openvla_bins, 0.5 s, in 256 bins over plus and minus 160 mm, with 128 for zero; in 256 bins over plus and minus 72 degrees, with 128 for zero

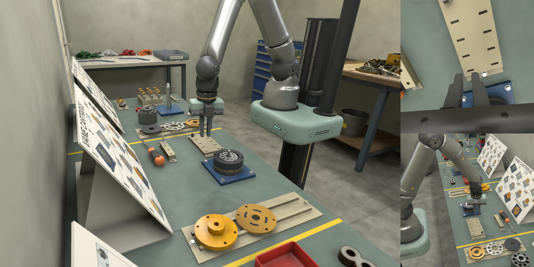R 18 -2 881, -3 91 42, 98 -7 21, 13. Base. Camera 447, 2 -91 -42

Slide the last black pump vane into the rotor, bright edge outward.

102 104 183 126 217 169 29 128 128 128
